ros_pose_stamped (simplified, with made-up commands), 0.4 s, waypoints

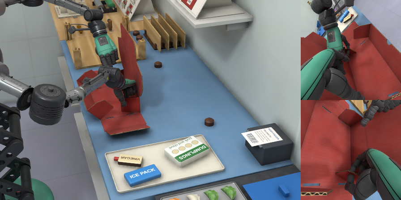R 565 -101 39, 23 -9 -97, 43 90 2, 0, tips 18 37 106, 20 51 106, 6 45 63, -10 43 56, -22 42 51. L 523 50 123, 15 1 -99, -5 100 0, 65, tips 15 8 124, 15 -101 125, 6 -44 74, -10 -40 66, -22 -39 59. Base. Camera 236 -1527 975, 24 81 -53, 96 -29 -1
right_pose: {position: {x: 0.5648, y: -0.1010, z: 0.0389}, orientation: {x: 0.222, y: 0.967, z: -0.017, w: 0.123}}
right_gripper: {position: 0.0000}
right_thumb: {thumb_x: 0.0176, thumb_y: 0.0366, thumb_z: 0.1059}
right_index: {index_x: 0.0196, index_y: 0.0507, index_z: 0.1065}
right_middle: {middle_x: 0.0063, middle_y: 0.0449, middle_z: 0.0627}
right_ring: {ring_x: -0.0100, ring_y: 0.0427, ring_z: 0.0559}
right_little: {little_x: -0.0218, little_y: 0.0419, little_z: 0.0507}
left_pose: {position: {x: 0.5232, y: 0.0500, z: 0.1225}, orientation: {x: -0.026, y: 0.997, z: 0.002, w: 0.075}}
left_gripper: {position: 0.0652}
left_thumb: {thumb_x: 0.0152, thumb_y: 0.0078, thumb_z: 0.1242}
left_index: {index_x: 0.0147, index_y: -0.1012, index_z: 0.1251}
left_middle: {middle_x: 0.0059, middle_y: -0.0435, middle_z: 0.0740}
left_ring: {ring_x: -0.0098, ring_y: -0.0399, ring_z: 0.0663}
left_little: {little_x: -0.0215, little_y: -0.0392, little_z: 0.0595}
base: {forward: 0.0000, left: 0.0000, turn_left: 0.000}

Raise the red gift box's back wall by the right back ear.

right_pose: {position: {x: 0.5640, y: -0.1015, z: 0.0334}, orientation: {x: 0.222, y: 0.967, z: -0.020, w: 0.120}}
right_gripper: {position: 0.0001}
right_thumb: {thumb_x: 0.0198, thumb_y: 0.0520, thumb_z: 0.0969}
right_index: {index_x: 0.0224, index_y: 0.0375, index_z: 0.0971}
right_middle: {middle_x: 0.0062, middle_y: 0.0448, middle_z: 0.0637}
right_ring: {ring_x: -0.0101, ring_y: 0.0429, ring_z: 0.0558}
right_little: {little_x: -0.0214, little_y: 0.0419, little_z: 0.0506}
left_pose: {position: {x: 0.4935, y: 0.0840, z: 0.1231}, orientation: {x: -0.011, y: 0.985, z: 0.003, w: 0.170}}
left_gripper: {position: 0.0647}
left_thumb: {thumb_x: 0.0154, thumb_y: 0.0078, thumb_z: 0.1242}
left_index: {index_x: 0.0146, index_y: -0.1012, index_z: 0.1253}
left_middle: {middle_x: 0.0059, middle_y: -0.0435, middle_z: 0.0732}
left_ring: {ring_x: -0.0099, ring_y: -0.0400, ring_z: 0.0656}
left_little: {little_x: -0.0212, little_y: -0.0392, little_z: 0.0590}
